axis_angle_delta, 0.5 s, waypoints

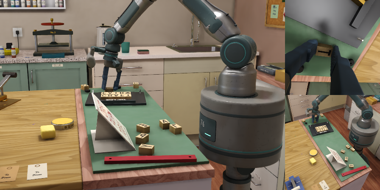R 498 -414 39, 20 -1 -98, 98 -7 20, 38. Base. Camera 817 1267 429, -28 -93 -24, -96 29 0

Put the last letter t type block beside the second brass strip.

position: 0.0 0.2 2.4; rotation: 0.00 0.02 1.00 1.4; gripper: 3.2
base: 0.0 0.0 0.0
